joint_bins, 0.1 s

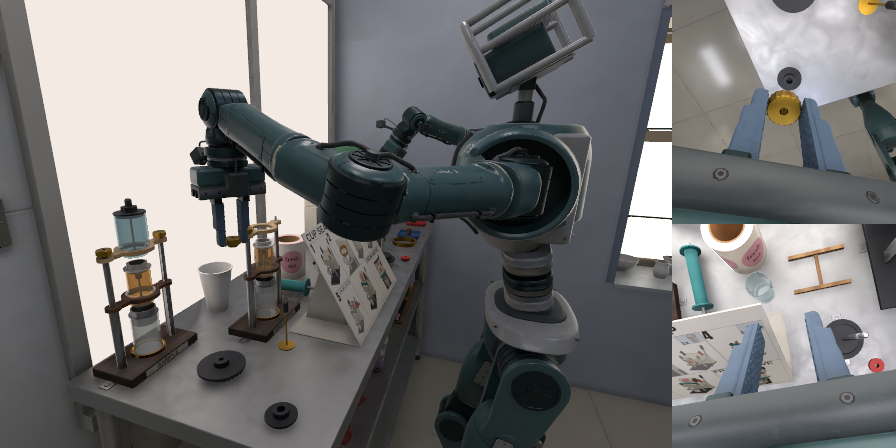R joints 125 83 -101 130 -97 81 47, 421 -327 362, 57 0 -82, 1 -100 1, 35. L joints 93 58 -74 86 -90 109 -5, 490 367 325, 1 0 -100, -55 -84 -1, 27. Torso joints 493. Base. Camera 113 872 508, 34 -91 -26, -94 -35 0

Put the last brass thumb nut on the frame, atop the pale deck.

127 129 127 129 126 126 128 82 129 126 125 128 129 126 131 49 131 128 128 128
